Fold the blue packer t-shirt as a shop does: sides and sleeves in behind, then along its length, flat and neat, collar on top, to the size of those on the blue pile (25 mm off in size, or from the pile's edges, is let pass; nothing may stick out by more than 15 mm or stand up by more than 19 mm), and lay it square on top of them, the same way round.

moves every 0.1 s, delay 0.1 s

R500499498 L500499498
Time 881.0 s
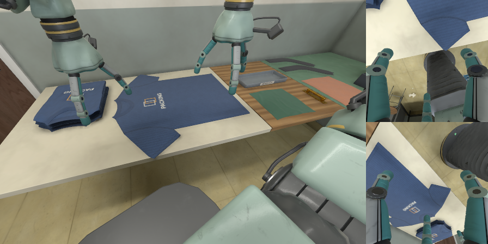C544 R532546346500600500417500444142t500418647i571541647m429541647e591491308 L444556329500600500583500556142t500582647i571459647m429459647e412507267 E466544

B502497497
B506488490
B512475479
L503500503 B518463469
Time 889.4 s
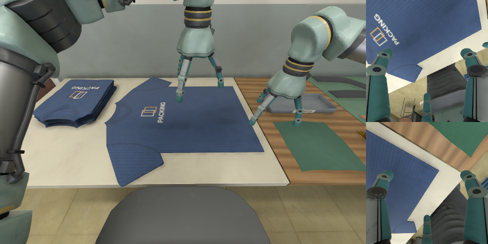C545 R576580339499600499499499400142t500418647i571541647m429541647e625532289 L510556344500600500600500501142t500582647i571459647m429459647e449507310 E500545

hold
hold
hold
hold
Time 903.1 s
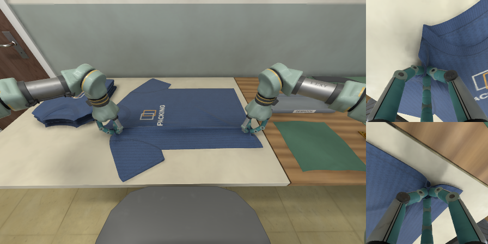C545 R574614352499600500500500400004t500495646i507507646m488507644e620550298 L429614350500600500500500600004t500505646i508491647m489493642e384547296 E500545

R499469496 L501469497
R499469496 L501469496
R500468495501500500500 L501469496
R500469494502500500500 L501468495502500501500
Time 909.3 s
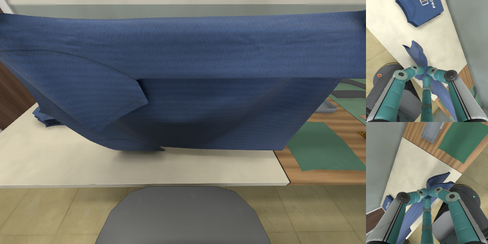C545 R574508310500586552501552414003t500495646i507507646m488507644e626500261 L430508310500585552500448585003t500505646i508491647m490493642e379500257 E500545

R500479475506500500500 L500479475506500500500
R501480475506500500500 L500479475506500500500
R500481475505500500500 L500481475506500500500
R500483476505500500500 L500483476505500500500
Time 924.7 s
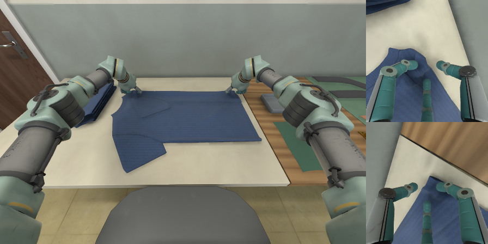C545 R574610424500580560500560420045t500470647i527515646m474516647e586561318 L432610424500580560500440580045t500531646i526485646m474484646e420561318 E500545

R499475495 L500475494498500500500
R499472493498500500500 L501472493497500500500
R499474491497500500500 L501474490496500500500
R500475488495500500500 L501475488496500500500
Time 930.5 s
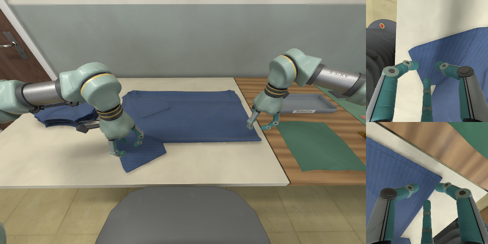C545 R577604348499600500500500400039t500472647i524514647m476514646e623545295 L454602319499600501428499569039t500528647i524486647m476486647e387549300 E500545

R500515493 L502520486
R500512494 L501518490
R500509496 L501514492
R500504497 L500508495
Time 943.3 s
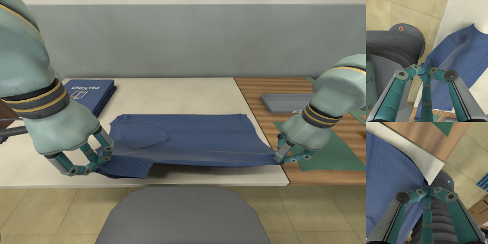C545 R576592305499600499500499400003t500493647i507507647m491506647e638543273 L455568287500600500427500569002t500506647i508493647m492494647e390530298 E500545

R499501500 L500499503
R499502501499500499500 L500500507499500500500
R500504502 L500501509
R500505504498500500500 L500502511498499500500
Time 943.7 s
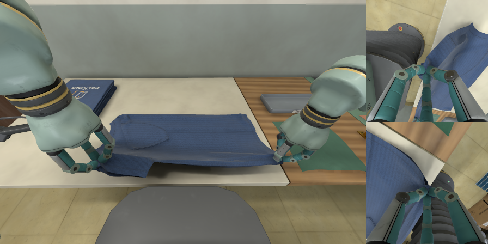C545 R576593306500600499500499400003t500493647i507507647m491506647e638543274 L455569289500600500427500569002t500506647i508493647m492494647e390530298 E500545

R500506504498500500500 L500502513
R499507505497500500500 L500502516
R499507505497500500500 L499502519499500500500
R499508506497500500500 L499503522498500500500
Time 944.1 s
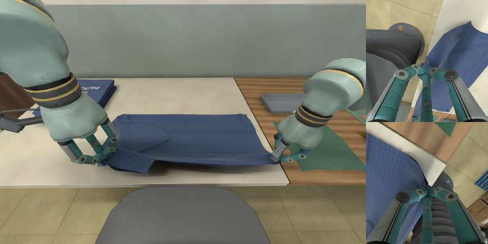C545 R576596307500600496500496400003t500493647i507507647m491506647e637544275 L455570294500600498427501568002t500506647i508493647m492494647e389531298 E500545

R500509507497500500500 L500505524498500500500
R500510507496499500500 L500505525498500500500
R500509508496500500500 L501506525498500500500
R499508508496500500500 L500505525498500500500
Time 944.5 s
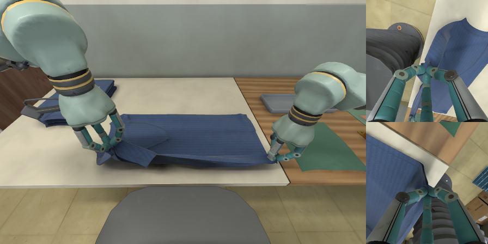C545 R576599310500600491500491400003t500493647i507507647m491506647e636545278 L456572303500600495427504568002t500506647i509493647m492494647e389533298 E500545

R499507507496500500500 L500506525498500500500
R500506507496500500500 L500506526497500500500
R500505507496500500500 L500506526496500500500
R500505507495500499500 L500507526496500500500
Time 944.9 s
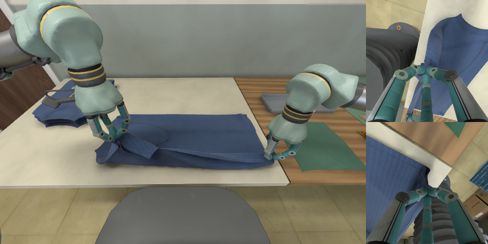C545 R576602313500599486500486401003t500493647i507507647m491506647e634546281 L456574312500600491427506568002t500506647i509493647m492494647e390533300 E500545

R499505507495500499500 L500507525496500500500
R499504507494500500500 L500507525496500500500
R499503507494500500500 L500507525495499500500
R500503507494500500500 L501508525495500500500
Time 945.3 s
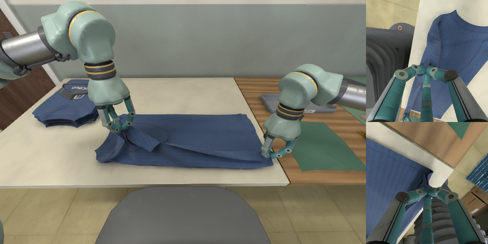C545 R576604316500598478500478402003t500493647i507507647m491506647e631547285 L456577323500599484427511567002t500506647i509493647m492494647e394534303 E500545

R500504506495500500500 L501509524495500500500
R500504506495500500500 L500510523496500500500
R499503505495500500500 L500510522496500500500m530519474
R499503505495500500500 L500511522496500500500
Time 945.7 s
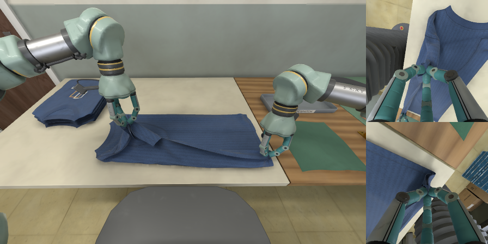C545 R576606318500596472500472404003t500493647i507507647m491506647e629547288 L456581330500598478427515566002t500506647i509493647m492494647e397535305 E500545

R499503505495500500500 L500512521496500500500
R500504504495500500500 L500514521496500500500
R500504504495500500500 L501516520497500500500
R500504504495500500500 L501518519497500500500
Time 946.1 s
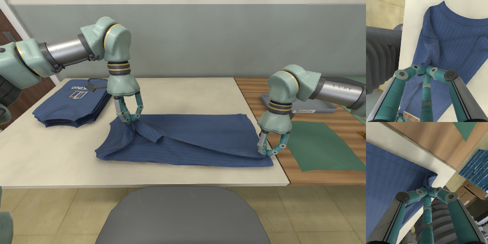C545 R576608320500594466500466406003t500493647i507507647m491506647e627547291 L456585338500596473427519566002t500506647i509494647m492494647e402536308 E500545

R500503504495500500500 L500519519497500500500
R499503503495500500500 L500519518497500500500
R499503503495500500500 L500520518496500500500
R499504503495500500500 L500521516496500500500
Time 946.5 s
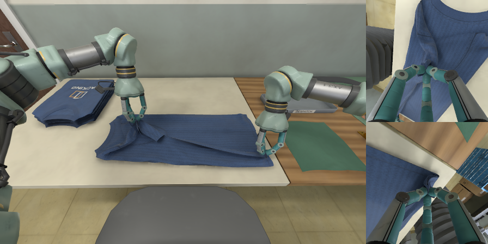C545 R576609321500591459500459409003t500493647i507507647m491506647e624548294 L457593346500595468427522564002t500506647i509494647m492494647e408540313 E500545

R499504503496500500500 L500521515496500500500
R500504503496500500500 L500520514
R500503502497500500500 L500520513498500500500
R500503502497500500500 L499518511
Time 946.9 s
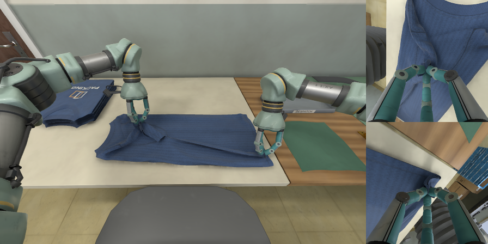C545 R576611322500589454500454411003t500493647i507507647m491506647e622548296 L457601351500593464427525563002t500506647i509494647m492494647e414543316 E500545

R499502502 L499517509499500500500
R499502502498500500500 L499515508
R499502501 L500514506499500500500
R500502500498500499500 L500512505
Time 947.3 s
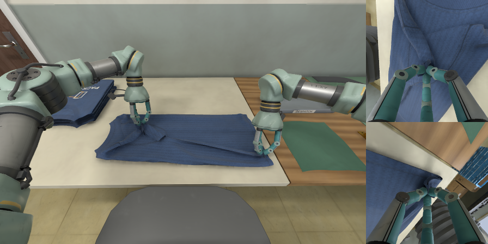C545 R576612323500588452500452412003t500493647i507507647m491506647e621549298 L457607355500593463427526563002t500506647i509494647m492494647e418547318 E500545

R500501500 L500510503
R499500500 L499507503500500500500
R499500500499500500500 L499506502
hold
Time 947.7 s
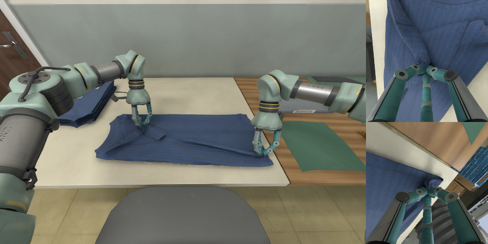C545 R576613324501587451500451413003t500493647i507507647m491506647e620549298 L457610356500592462427526563002t500506647i509494647m492494647e419549318 E500545

hold
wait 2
L499499498499500500500
hold
R499499500 L500500497
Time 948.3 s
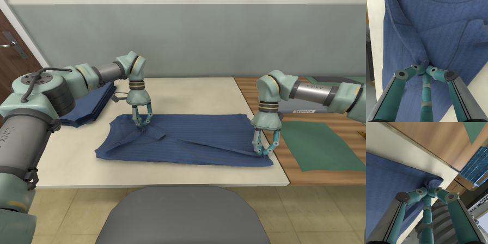C545 R576613324500587450500450413003t500493647i507507647m491506647e619549299 L457611357500592462427526563002t500506647i509494647m492494647e420549319 E500545

R499499501 L500500496499500500500
R499499502499500500500 L499501493
R499499503 L498502492498500500500
R499499503498500500500 L498502491497500500500
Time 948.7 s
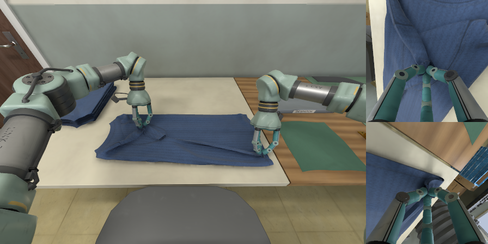C545 R576614324500587450500450413003t500493647i507507647m491506647e619549299 L457612356500592460427527562002t500506647i509494647m492494647e420549319 E500545

R499499504 L499502491497500500500
R499499504498500500500 L499502491497500500500
R499499504 L499502491497500500500
R499499503498500500500 L499502491
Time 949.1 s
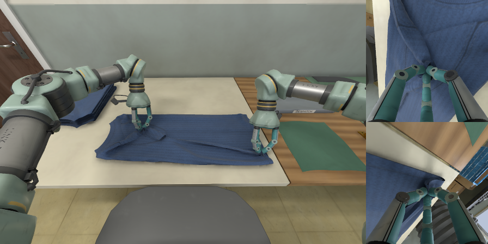C545 R576614326500585448500448415003t500493647i507507647m491506647e617549301 L456613353500590457427529561002t500506647i509494647m492494647e419551318 E500545

R499499503 L499502491498500500500
R499499502 L499501492498500500500
R498499502 L499500494
hold
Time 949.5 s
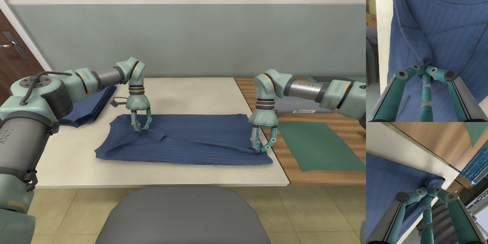C545 R576614327500584446500446416003t500493647i507507647m491506647e616549302 L456614350500589455427531561002t500506647i509494647m492494647e418551318 E500545

hold
R500499498499500500500
hold
hold
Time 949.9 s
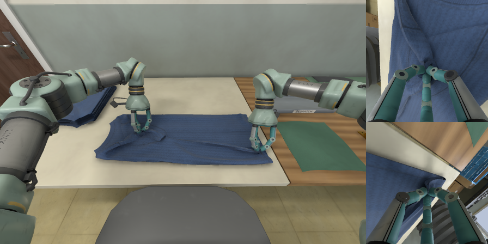C545 R576614328500584446500446416003t500493647i507507647m491506647e615549303 L456614350500589454427531560002t500506647i509494647m492494647e418551318 E500545

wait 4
R499498500501500500500t500524484i473482476m528483477 L500499499t500478485i473517477m528517477
R499497500t500509492i487490488m514491489 L500499500t500493493i487509489m513509489
R499496500t500488498i508502497m494503498 L500498501t500513499i507498498m493497498
R500496500501500500500t500482499i517507499m485508500 L500498501501500500500t500519500i515492500m484492500
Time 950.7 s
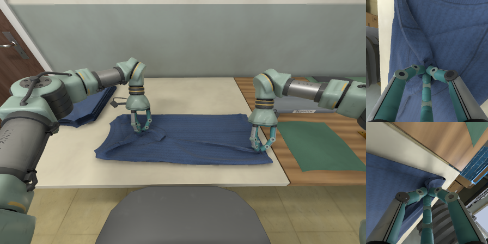C545 R576614328500584446500446416003t500492647i507507647m491506646e615549303 L456614350500589454427531560002t500507646i509494646m492495646e418551318 E500545

R500496500t500479501i519509501m483511501 L500497501t500522501i517490501m482489501
R500497501502500500500t500487501i514508502m487508502 L499498501t500514501i513492502m487492502
R499497500t500495501i505503501m495503501 L499497501501500500500t500505501i505497501m495497501
R499497500 L499498501
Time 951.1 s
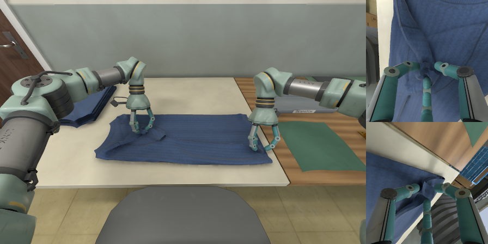C545 R576613328500585447500447415039t500472646i524513646m476514646e615548302 L456613351500589455427531561039t500528646i524486646m476486646e419551318 E500545

R499496500501500500500t500501500 L500497502t500499500
R499496501t500501500 L500498502501500500500
R499496501501500500500 L500498501
R500497500501500500500 L499498501502500500500
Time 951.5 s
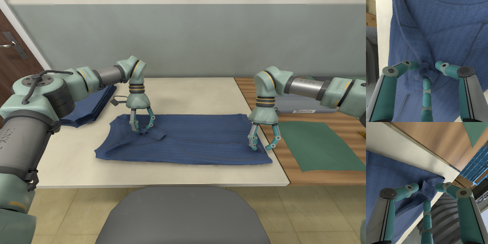C545 R576612329500586448500448414041t500472646i525514646m475514647e615548302 L456613352500590455427530561041t500528647i525486647m476486647e419550318 E500545

R500497500 L499497501
R500497500502500500500 L499497501
R499496500 L500497501
R499496500 L500498501501500499500
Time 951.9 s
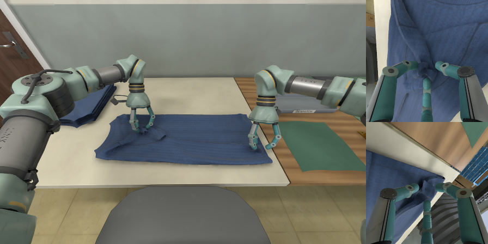C545 R576611330500586450500450414040t500472647i525514646m475514647e616547302 L456612353500590457427529561040t500528646i525486647m476486647e420550318 E500545

hold
hold
hold
hold
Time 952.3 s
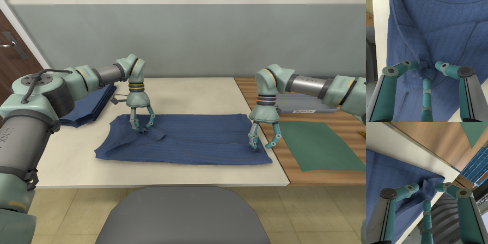C545 R576611330500587450500450413040t500472647i525514646m475514647e616547302 L456612354500591458427529562040t500528646i525486647m476486647e419550318 E500545

hold
hold
L499499498
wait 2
R499497499502500500500t500505500i496498500m504497500 L500497498501500500500
R499496498503500500500 L500495498503500500500
R499493497506500500500t500505500i496498500m504497500 L499491497505500500500
R499492496508500500500t500505500i496498500m505498500 L499489496507500500500
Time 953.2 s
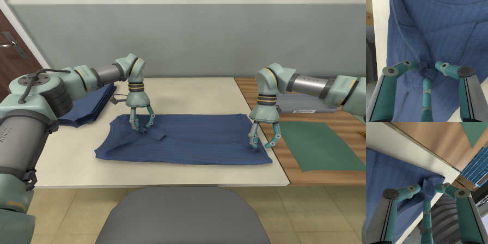C545 R575610330500588452500452412033t500476647i522513646m478512647e616547301 L456612353500591459427528562040t500528646i525486647m476486647e418550318 E500545

R499490496510500500500i496498500m505498500 L499488495508500500500
R499490495510500500500i496498500 L500488494510500500500
R499491494511500500500t500505498i494496497m507496497 L499489494510500501500
R499492493511500500500t500501500i498499500m501499500 L499490493511500500500
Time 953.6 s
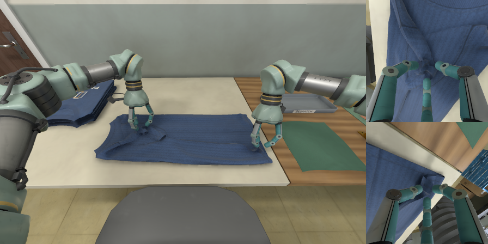C545 R575607329500593464500464407022t500481646i517510646m484510646e621546297 L456608352500596471427520565040t500528646i525486647m476486647e411547315 E500545

R499494493511500500500 L499492493510500500500
R499495493511500500500t500498501 L500494492511500500500
R498497491512500500500 L500497491512500500500
R498498490513500500500 L500498488514500500500
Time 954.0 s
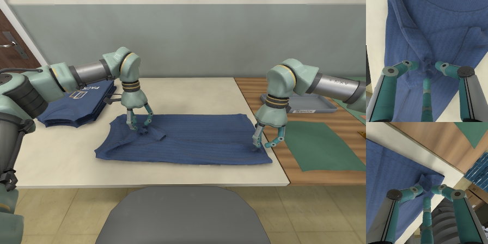C545 R575606327500597476500476403021t500481646i516510646m484509646e625546293 L456606351499598482427512567040t500528646i525486647m476486647e406547313 E500545

R498500488514500500500 L500499486515500499500
R499500486514500500500 L500499484515500499500
R499501486514500500500 L501500484515500499500
R499501487514500500500 L501501484515500500500
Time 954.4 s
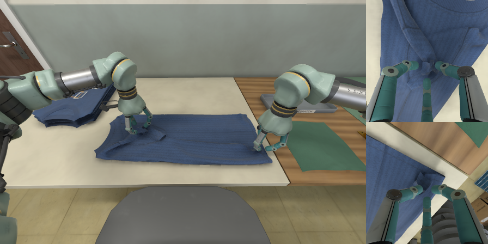C545 R575607324500600493500493400021t500481647i516510646m484509647e630547287 L456606347500600500427500568040t500528646i525486647m476486647e398549308 E500545

R499502489514500500500 L501501487515500500500
R499502491513500500500 L500501489515500500500
R499504493511500500500 L500503492513500500500
R499505495508500500500 L500504494511500500500
